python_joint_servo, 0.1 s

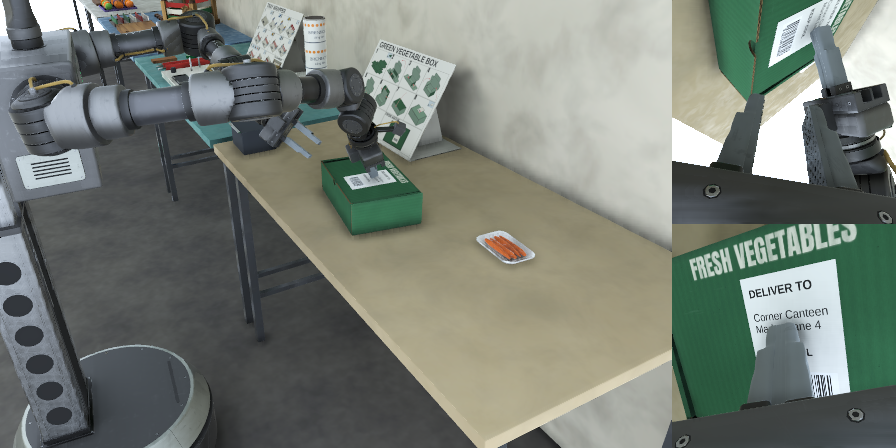R joints 99 25 -114 61 -45 19 -38, 744 -221 922, 34 35 -87, -4 -92 -38, 0. L joints 95 7 -106 94 -22 -29 51, 614 -145 983, 55 -66 -51, 64 -6 77, 30. Torso joints 689. Base. Camera 179 -1408 1517, 32 81 -49, 92 -38 -3
right.servo_j([1.720, 0.441, -1.997, 1.068, -0.782, 0.329, -0.661])
right.gripper.move(0.000)
left.servo_j([1.656, 0.120, -1.854, 1.643, -0.386, -0.502, 0.895])
left.gripper.move(0.030)
torso.move(0.689)
base.move(0.000, 0.000, 0.000)

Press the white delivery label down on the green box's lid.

right.servo_j([1.712, 0.445, -1.995, 1.073, -0.777, 0.326, -0.663])
left.servo_j([1.656, 0.118, -1.854, 1.641, -0.387, -0.501, 0.895])
